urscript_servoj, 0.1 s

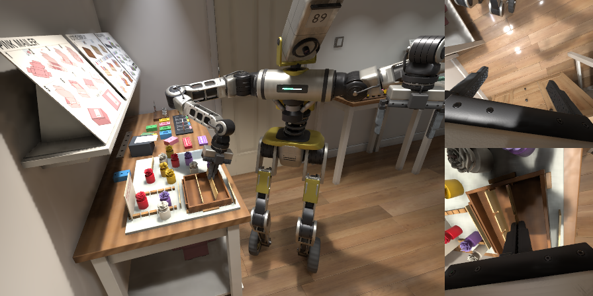R joints 85 57 -106 127 59 -87 39, 375 -257 66, 22 -26 -94, -55 77 -34, 2. L joints -14 112 35 118 -62 96 -142, 330 331 303, 0 0 -100, 0 100 0, 110. Torso joints 404. Base. Camera 1065 116 597, -81 -37 -46, -38 92 -7
servoj([1.4803, 1.0033, -1.8414, 2.2241, 1.0227, -1.5173, 0.6765]) # right
rq_move(251) # right
servoj([-0.2419, 1.9502, 0.6027, 2.0529, -1.0853, 1.6823, -2.4711]) # left
rq_move(0) # left
set_torso([0.404])
set_base([0.000, 0.000, 0.0000])

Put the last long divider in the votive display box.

servoj([1.4760, 0.9926, -1.8438, 2.2135, 1.0284, -1.5220, 0.6743]) # right
rq_move(255) # right
servoj([-0.2430, 1.9513, 0.6030, 2.0522, -1.0849, 1.6816, -2.4711]) # left
